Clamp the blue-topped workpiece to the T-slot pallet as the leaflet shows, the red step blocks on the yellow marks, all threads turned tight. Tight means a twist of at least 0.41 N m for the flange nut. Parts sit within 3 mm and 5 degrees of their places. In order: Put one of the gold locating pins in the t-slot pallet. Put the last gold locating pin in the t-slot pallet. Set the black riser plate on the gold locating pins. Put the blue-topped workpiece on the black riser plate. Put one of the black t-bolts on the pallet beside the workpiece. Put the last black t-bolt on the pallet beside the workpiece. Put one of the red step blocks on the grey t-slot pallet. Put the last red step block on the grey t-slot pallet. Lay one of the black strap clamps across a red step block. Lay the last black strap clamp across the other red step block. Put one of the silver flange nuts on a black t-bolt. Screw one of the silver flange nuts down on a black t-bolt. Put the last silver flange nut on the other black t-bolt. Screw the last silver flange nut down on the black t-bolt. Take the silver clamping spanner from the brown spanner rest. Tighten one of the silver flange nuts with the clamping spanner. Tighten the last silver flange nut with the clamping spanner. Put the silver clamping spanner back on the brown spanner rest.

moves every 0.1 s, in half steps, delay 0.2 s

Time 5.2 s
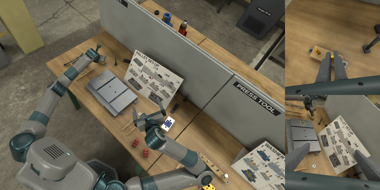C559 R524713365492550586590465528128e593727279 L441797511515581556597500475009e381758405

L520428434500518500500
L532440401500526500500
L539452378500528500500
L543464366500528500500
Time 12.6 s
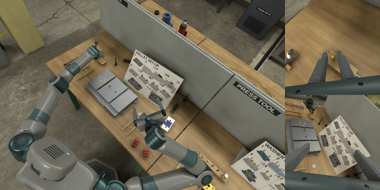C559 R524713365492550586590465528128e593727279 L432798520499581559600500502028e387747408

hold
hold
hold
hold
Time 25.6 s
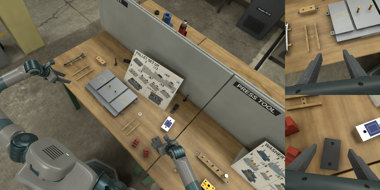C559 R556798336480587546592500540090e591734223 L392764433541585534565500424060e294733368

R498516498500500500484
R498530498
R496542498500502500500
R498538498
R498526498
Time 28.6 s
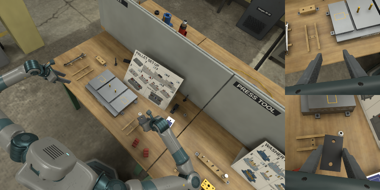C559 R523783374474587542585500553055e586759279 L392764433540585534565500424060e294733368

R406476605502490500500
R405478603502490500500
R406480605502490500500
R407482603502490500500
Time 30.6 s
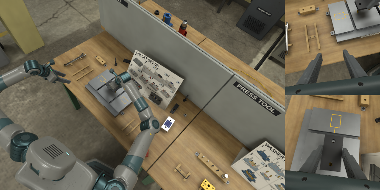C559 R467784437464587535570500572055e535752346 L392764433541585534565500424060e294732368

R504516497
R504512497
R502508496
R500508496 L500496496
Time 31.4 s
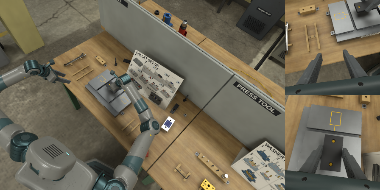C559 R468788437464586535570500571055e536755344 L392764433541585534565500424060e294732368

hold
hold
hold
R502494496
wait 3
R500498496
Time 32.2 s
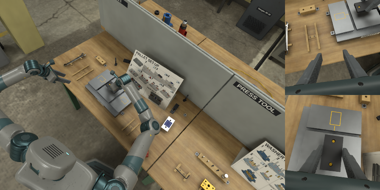C559 R468788437464586535570500571055e536755344 L392764433541585534565500424060e294732368

R500508496
R500522496
R500532496
R502532496
R502522496
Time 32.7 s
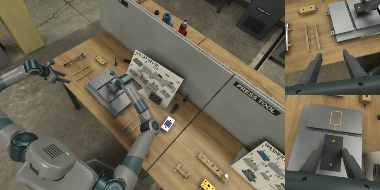C559 R468791437464586535570500571055e536757344 L392764433541585534565500424060e294732368

hold
hold
hold
hold
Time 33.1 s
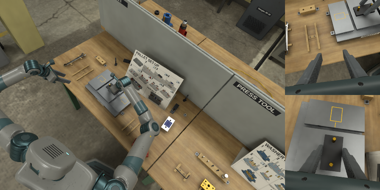C559 R468794437464586536570500571056e536759343 L391764433541585534565500424060e294732368

R500502498500500500514
hold
hold
hold
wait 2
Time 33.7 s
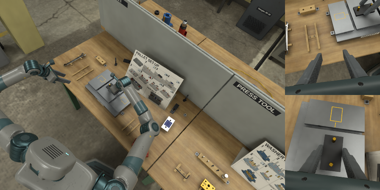C559 R468795437464586535570500571069e535759343 L392764433541585534565500424060e294733368

R500486496
R500464496
R505442495500504500500
R513434492500514500500e505474507
R539440479500528500520e525486491
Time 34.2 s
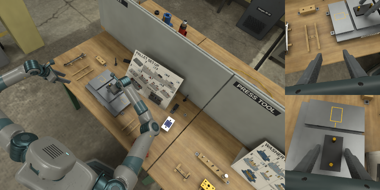C559 R468792437464586536570500571070e536757344 L392764433541585534565500424060e294732368

R572456458500542500500
R602472442500550500500
R617486432500552500500
R622494428500550500500
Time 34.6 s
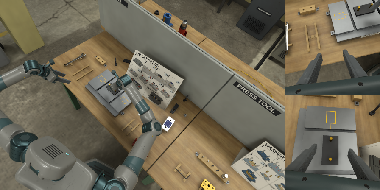C559 R475783433471586541582500558090e544756339 L391764433541585534565500424060e294732368

R622498426500548500500
R622502426498546500500
R622506426498544500500
R624508427498544500500
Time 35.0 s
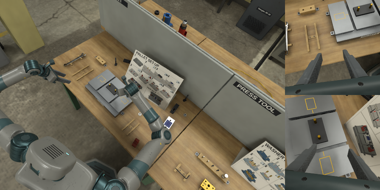C559 R498782420486586549596500528090e558758327 L392764433541585534565500424060e294732368

R624510425498542500500
R622508424500542500500
R622510424498540500500
R622510424500540500500
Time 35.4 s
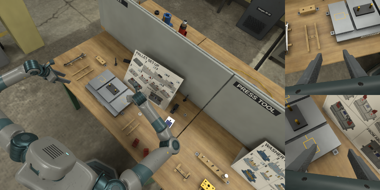C559 R517783409497586550600500507090e569760313 L392764433541585534565500424060e294732368

R620512424498540500500
R620514424500540500500
R620516424498540500500
R620518424498538500500
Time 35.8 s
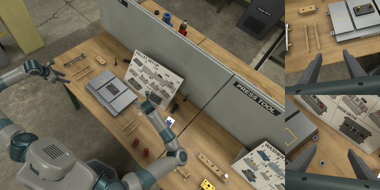C559 R537785397508586550599501483090e578761298 L392764433541585534565500424060e294732368

R620520424498538500500
R618522424500538498500
R616524424500538498500
R605524430500534500500
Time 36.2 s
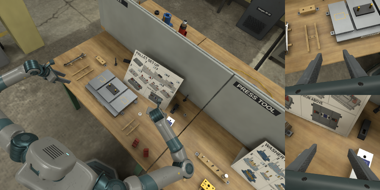C559 R557789385519587546592501461090e584761282 L392764433541585534565500424060e294732368

R588522442500528500500
R561516459500520500500
R533508478
hold
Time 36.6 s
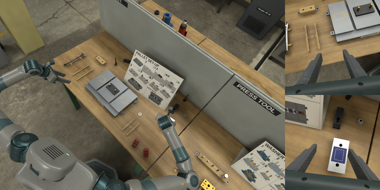C559 R576793373528586542582501443090e588760270 L392764433541585534565500424060e294732368

hold
hold
hold
hold
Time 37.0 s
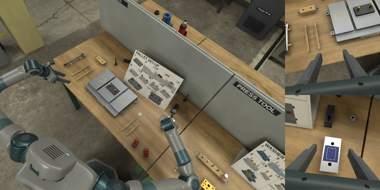C559 R577794372529586541581500442090e588760269 L392764433541585534565500424060e294732368

hold
R498500500
hold
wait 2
R499520496498500500484
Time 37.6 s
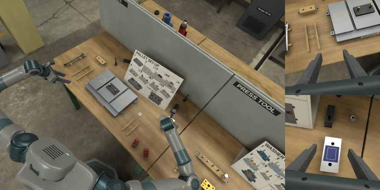C559 R577794372529586541581500442090e588760269 L392764433541585534565500424060e294732368

R499542496
R497558496
R499556496
R498538498
hold
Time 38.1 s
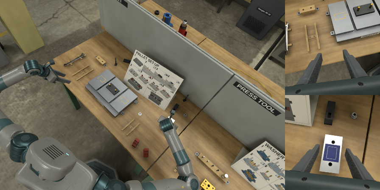C559 R577801372529587540581500442074e587763268 L392764433541585534565500424060e294732368

hold
R500500498500500500460
R500500498500500500460
R500498498500500500460
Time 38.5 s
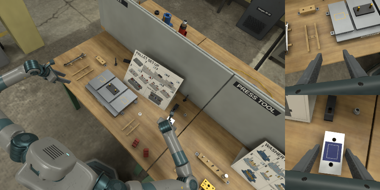C559 R577804372529587540581500442074e586764267 L392764433541585534565500424060e294732368

R500498498500500500490
R500498498500500500490
R500498498500500500490
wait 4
R496474500500496500500
R487448506500488500500
R461422523502476500500
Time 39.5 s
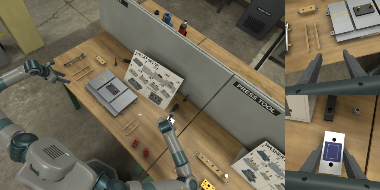C559 R577804372529587540582500442056e586764267 L392764433541585534565500424060e294732368

R433414540502466500500
R407424555502460500500
R395436564502458498500
R387448567502458500500
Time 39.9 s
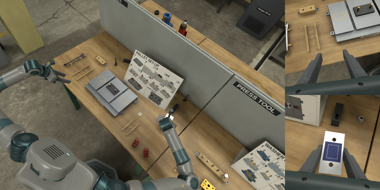C559 R570793376523587544589500454056e587760275 L392764433541585534565500424060e294732368

R385456566500458500500
R385460568500460500500
R383464568502462500500
R383468568502462500500
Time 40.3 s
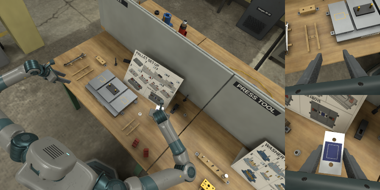C559 R551785388511587548597500477056e582760291 L392764433541585534565500424060e294732368

R383472568502462500500
R383474568502462500500
R383476568502462500500
R381478568502462500500
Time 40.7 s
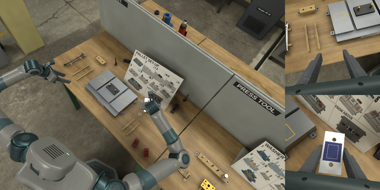C559 R528780402499587549600500502056e574759307 L392764433541585534565500424060e294732368

R381480566502462500500
R381482566502462500500
R381484566502462500500
R383486566502462500500
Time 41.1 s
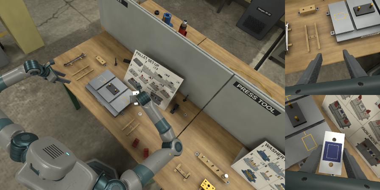C559 R508778414488587548597500524056e564756322 L392764433541585534565500424060e294732368

R383488566502462500500
R381492564502460502500
R383494564502458502500
R386502561502454502500
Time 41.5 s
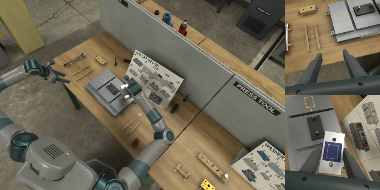C559 R490777424479587545590500543056e551753335 L392764433541585534565500424060e294732368

R396510558502452500500
R425524539502462500500
R457532521502474500500
R485524504502486500500
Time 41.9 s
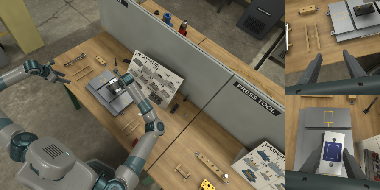C559 R471778435467587537575500566056e537750345 L391764433541585534565500424060e294732368

hold
R502500496
hold
hold
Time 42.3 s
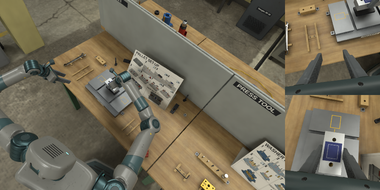C559 R468783437464587534569500572056e535751346 L392764433541585534565500424060e294732368

hold
R502502496502502502500
R504508497
R504512497
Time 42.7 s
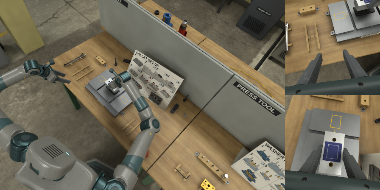C559 R467783437464587534569500572056e535752346 L391764433541585534565500424060e294732368

R502510498
R500508498
R500506496
R500502496
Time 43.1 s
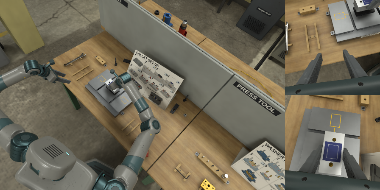C559 R468786437464586535570500572056e536754345 L392764433541585534565500424060e294732368

hold
hold
hold
hold
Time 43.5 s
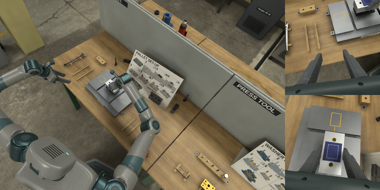C559 R468787437464586535570500572056e536754345 L392764433541585534565500424060e294732368

hold
R500494496
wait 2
R502502496
R502510496
R502518496
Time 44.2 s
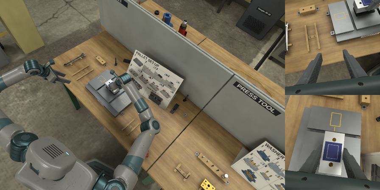C559 R468787437464586535570500572056e536754345 L392764433541585534565500424060e294732368

R500520496
R500512496
R500504496
hold
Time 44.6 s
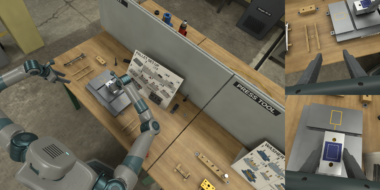C559 R468791437464586535570500572056e536756344 L392764433541585534565500424060e294732368

hold
R500500496500500500514
hold
hold
hold
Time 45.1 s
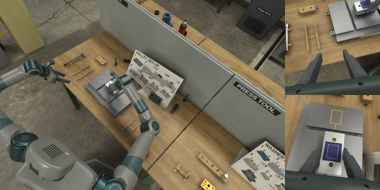C559 R468791437464587535570500572070e536756344 L392764433541585534565500424060e294732368

R502484498
R502462498e493486509
R515442494500504502500
R540440487500510502500
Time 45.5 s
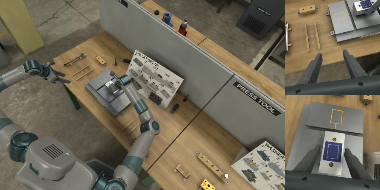C559 R468789437464586535570500572070e536755344 L392764433541585534565500424060e294732368

R573444477500520500486
R603448466500526500500
R620454458500532500500
R629460451500534500500
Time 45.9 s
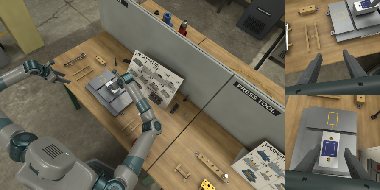C559 R475781435466586538575500567056e543752341 L391764433541585534565500424060e294732368

R631466450500534500500
R633470448500534500500
R635476448498534500500e571500434
R636480446498536500500
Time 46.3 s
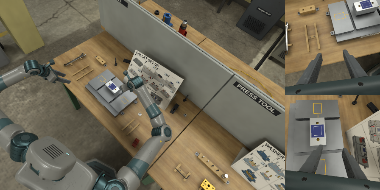C559 R500773427475586545588500548056e558751331 L392764433541585534565500424060e294732368

R635482448498536500500
R635484448500536500500
R637488448500536500500
R639490449500536500500
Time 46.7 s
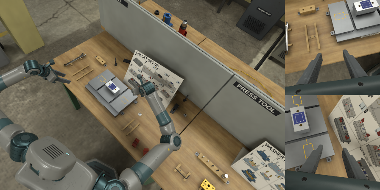C559 R520771419484586548595500531056e569750319 L392764433541585534565500424060e294732368

R641492451498536500500
R641494455498536500500
R640498459500538500500
R642498461500538500500
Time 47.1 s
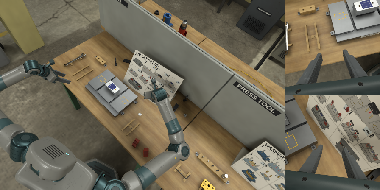C559 R546769410495586550600501508056e578749306 L392764433541585534565500424060e294732368

R643500465500538498500
R645504471500538498500
R646508480500540498500
R647510488500542500500
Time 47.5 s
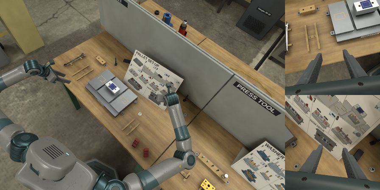C559 R571769405507586550599500486056e584748296 L392764433541585534565500424060e294732368

R645514502500542500500
R641516517500540500500
R632520540500540498500
R619524563500538498500
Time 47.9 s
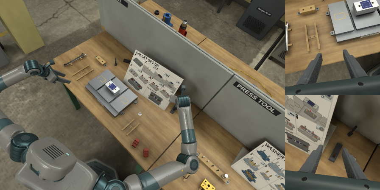C559 R595772405518587547593501463056e585746295 L392764433541585534565500424060e294732368

R597524582500534498500
R571524593500528496500
R548520588500520496500
R527514574500514496500
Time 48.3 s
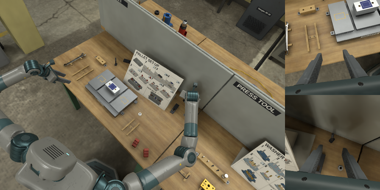C559 R614777417526587541583501445056e578742309 L392764433541585534565500424060e294732368

R512506550
hold
hold
hold
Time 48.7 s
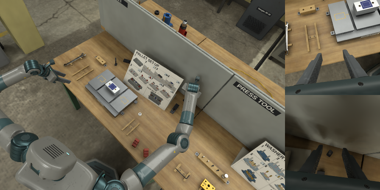C559 R617779427529587539580500440056e570738321 L392764433541585534565500424060e294732368

R500498500
hold
hold
R498514498502502500472
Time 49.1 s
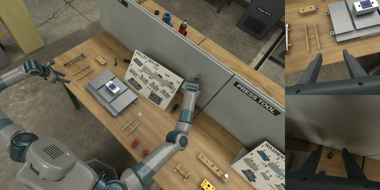C559 R617779428530587540580500440056e570738322 L392764433541585534565500424060e294732368

R497532496
R499546496
R500548496
R500544496
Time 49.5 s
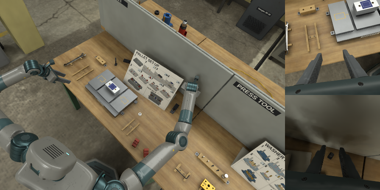C559 R617782428530587540579500439028e570740321 L392764433541585534565500424060e294732368

R499542496
R499528496
hold
hold
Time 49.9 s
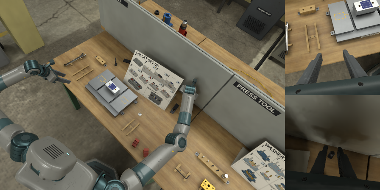C559 R617791428530587540579500439028e570744320 L392764433541585534565500424060e294732368

R500500496500500500472
hold
hold
hold
hold
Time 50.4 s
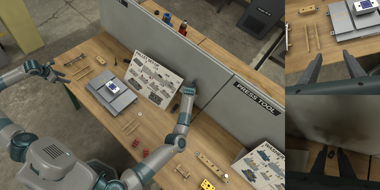C559 R617791427530587540579500439028e570744320 L392764433541585534565500424060e294732368

hold
hold
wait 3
R494478485
R486458468
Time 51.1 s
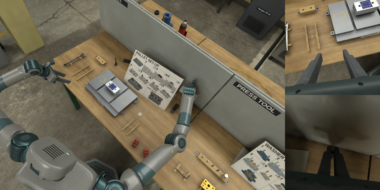C559 R617791427530587540579500439008e570744320 L392764433541585534565500424060e294732368

R467442440500498500500e540512440
R448438417500496500500
R425440408500494500500
R408444410500494502500
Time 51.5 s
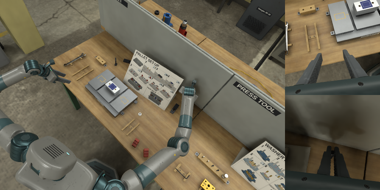C559 R611782418531586541580500440008e576746311 L392764433541585534565500424060e294732368

R393450422500494502500
R382456431498492502500
R374462444498492502500
R369466452498492502500
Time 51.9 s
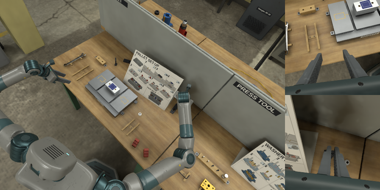C559 R596775406530586542582500443008e582748299 L392764433541585534565500424060e294732368

R364472461498492502500
R361476469498492502500
R358480476500490502500e488488531
R357482482500490502500e489470537
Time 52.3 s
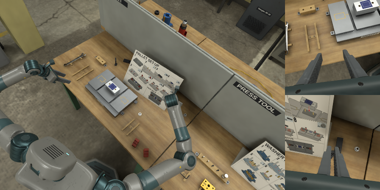C559 R570770399527586543585500447008e582749299 L392764433541585534565500424060e294732368

R357486486500490502500e491446541
R356488488498490502500e486440551
R356492492498490502500e479438558
R355494496500490502500e472440563
